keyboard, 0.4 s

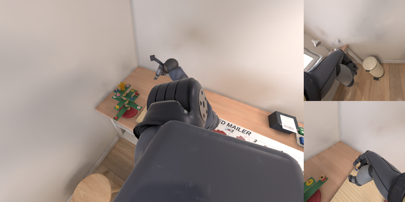R 29 532 634, -41 91 10, 23 0 97, 22, tips 15 21 124, 15 73 125, 6 43 74, -10 40 66, -21 39 60. L -405 667 -369, -25 97 -4, 96 26 10, 0, tips 21 -44 80, 18 -48 125, 6 -43 74, -10 -40 66, -22 -39 60. Base. Head -71 52. Camera 786, 0 79 61, 100 0 0

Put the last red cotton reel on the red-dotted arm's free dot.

R> d43 f1 s20 e25
